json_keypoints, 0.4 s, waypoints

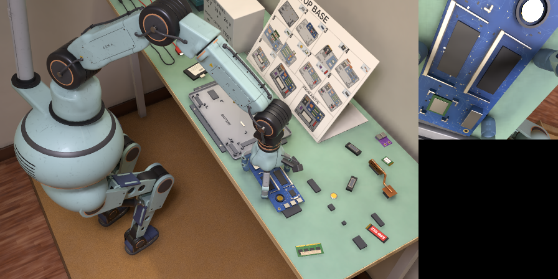R 165 -566 15, 1 0 -100, -95 33 -1, 110, tips 0 -72 147, 49 29 146, -51 30 147. Base. Camera -517 -1050 1199, 44 45 -78, 72 -69 0
{"arm": {"points": [163.2, -565.6, 134.8, 225.8, -587.2, 15.5, 103.3, -545.1, 14.0], "thumb": [0.0, -72.1, 146.7], "index": [49.2, 28.5, 146.4], "middle": [-51.3, 29.7, 146.5]}, "base": [0.0, 0.0, 0.000]}

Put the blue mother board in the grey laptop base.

{"arm": {"points": [163.1, -565.7, 133.6, 221.2, -585.9, 14.5, 108.1, -547.0, 12.8], "thumb": [0.0, -72.2, 146.7], "index": [46.5, 26.2, 146.3], "middle": [-41.5, 23.8, 146.2]}, "base": [-0.1, 0.0, 0.000]}
